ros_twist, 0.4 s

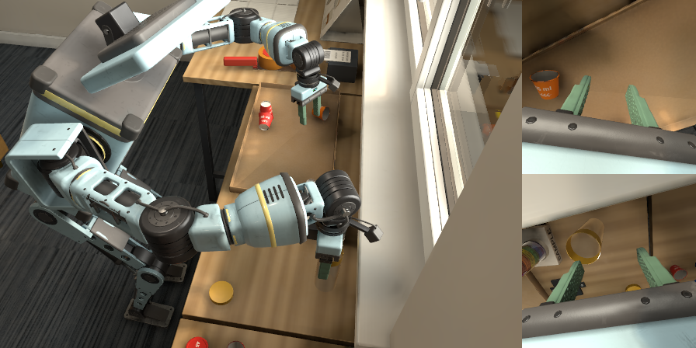R 659 -301 173, 0 1 -100, 0 -100 -1, 78. L 577 253 103, 11 -7 -99, -59 -80 -1, 52. Base. Camera 614 -846 1002, -12 67 -73, 98 17 0

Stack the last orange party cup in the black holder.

right_twist: {linear: {x: 0.000, y: 0.000, z: 0.000}, angular: {x: 0.00, y: 0.00, z: 0.00}}
right_gripper: {position: 0.078}
left_twist: {linear: {x: 0.056, y: 0.237, z: -0.042}, angular: {x: -0.08, y: -0.04, z: 0.26}}
left_gripper: {position: 0.052}
cmd_vel: {linear: {x: 0.000, y: 0.000}, angular: {z: 0.000}}
